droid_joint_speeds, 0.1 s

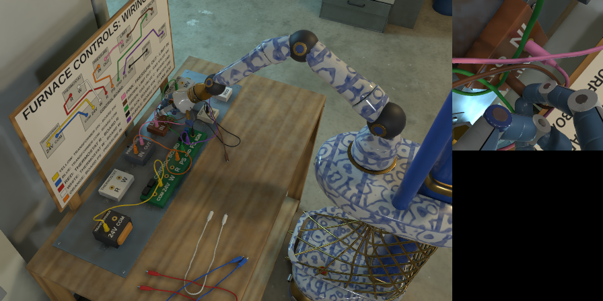R joints 14 60 28 77 29 -4 -57, 809 91 904, 76 25 -61, 58 17 80, 12, tips 0 28 102, 7 -1 142, -7 0 142. Torso joints 537. Base. Camera 132 1041 2071, 26 -58 -77, -91 -41 1

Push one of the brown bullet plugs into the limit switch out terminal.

[0.04, 0.10, 0.05, -0.04, -0.06, -0.03, -0.02, 0.92, 0.000, 0.000, 0.000, 0.000, 0.000, 0.000, 0.000, 0.000, 0.000, -0.001, 0.000, 0.000, 0.00]
